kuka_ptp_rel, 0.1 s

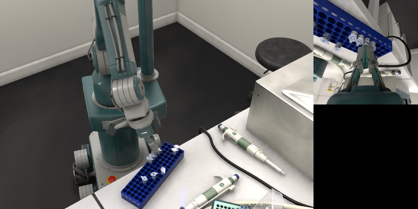R joints 0 6 127 27 37 -97, 425 55 59, 21 27 -94, -96 24 -14, 0. Camera 1063 -104 820, -72 19 -67, 27 96 -1

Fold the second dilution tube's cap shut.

PTP_REL {A1 -0.04, A2 0.20, A3 0.09, A4 0.17, A5 -0.27, A6 -0.18}
GRIP(1.2)
